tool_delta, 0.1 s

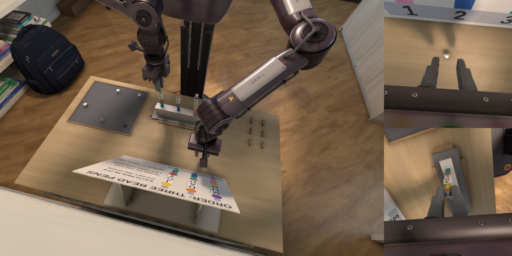R -98 537 497, 0 100 0, 40 0 92, 11. L 76 673 273, 0 100 0, -97 0 22, 28. Base. Camera 786, 5 86 50, 100 -5 0

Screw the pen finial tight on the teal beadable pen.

R500500501500500553496 L500500500 B500500500
